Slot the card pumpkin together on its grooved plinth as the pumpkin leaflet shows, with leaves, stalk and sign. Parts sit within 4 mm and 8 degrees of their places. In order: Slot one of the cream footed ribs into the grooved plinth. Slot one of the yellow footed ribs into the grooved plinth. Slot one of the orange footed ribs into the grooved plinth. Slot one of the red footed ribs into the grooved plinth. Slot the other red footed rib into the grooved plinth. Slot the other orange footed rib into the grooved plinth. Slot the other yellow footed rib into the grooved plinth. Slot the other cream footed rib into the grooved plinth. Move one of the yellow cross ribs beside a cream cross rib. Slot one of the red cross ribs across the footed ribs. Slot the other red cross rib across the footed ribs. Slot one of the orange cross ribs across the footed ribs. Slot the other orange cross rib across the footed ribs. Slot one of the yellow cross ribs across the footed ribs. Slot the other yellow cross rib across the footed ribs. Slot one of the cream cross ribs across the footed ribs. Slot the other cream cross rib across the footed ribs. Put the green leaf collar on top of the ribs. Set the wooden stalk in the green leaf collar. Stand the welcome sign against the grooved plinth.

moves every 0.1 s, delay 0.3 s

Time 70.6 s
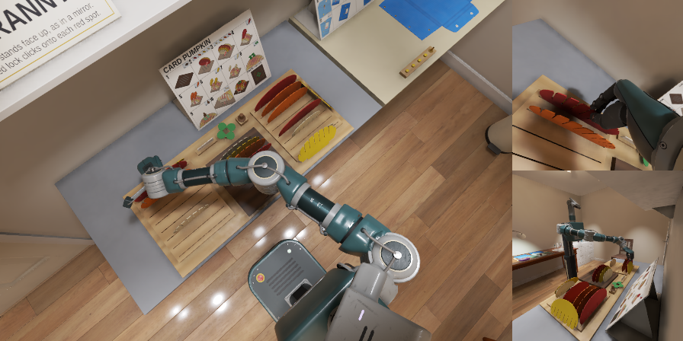C573 R409737315500600500434499575000t515538625i524552626m507552626r490540566l479539559e508671301

R500455498t501514495m500495498r500500497
R501447498r500500497l501501498
R501445498l501501498
R504446495501500501500t502513495m499494497r500500497l501501498
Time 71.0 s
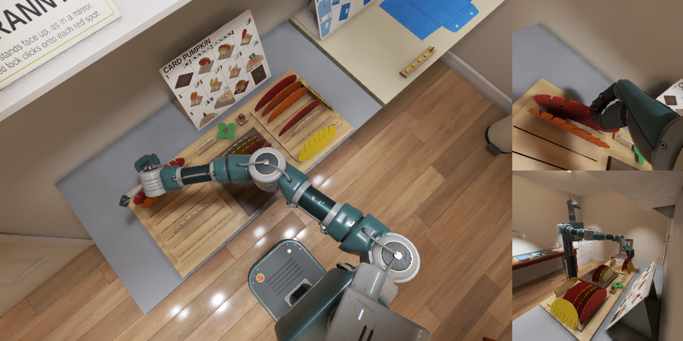C573 R409729315499600500434499575000t515539624i524550625m506552624r490540563l479539557e509668303

R509451491503500503500l500500498
R521463483506499506500r499500497l500500498e521481521
R533475475509499509500e529487526
R543488469511499512500r500501498l500501498e532494526
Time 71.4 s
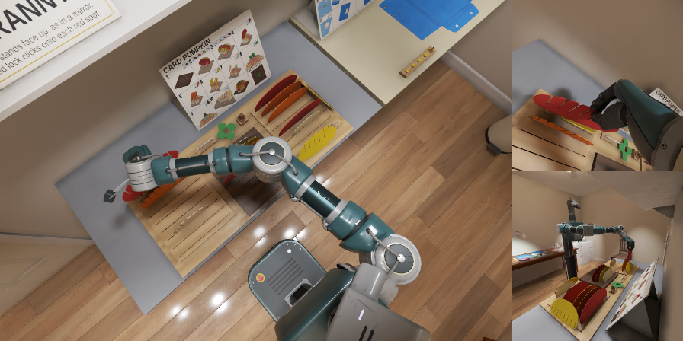C573 R409708314499600501434498575000t515539624i524550625m506552625r491540560l479540554e511658306

R546497465512500514500
R548506465512500514500
R548509466513499513500r499501499l500501499
R548514469513499512500
